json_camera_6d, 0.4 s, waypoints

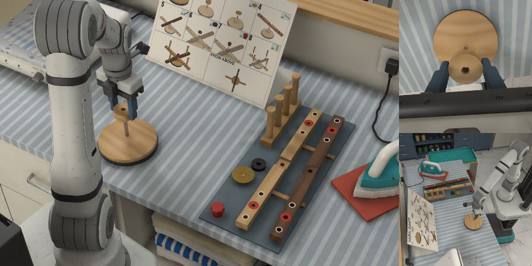R -191 -58 1678, 2 71 71, 81 40 -43, 51. Camera 1261, -2 -71 -70
{"arm": {"position": [-0.191, -0.058, 1.678], "rotation": [0.585, -0.583, 0.564, 0.811, 0.401, -0.426], "gripper": 0.051}}

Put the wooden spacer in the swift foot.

{"arm": {"position": [-0.191, -0.043, 1.692], "rotation": [0.585, -0.583, 0.565, 0.811, 0.400, -0.427], "gripper": 0.041}}
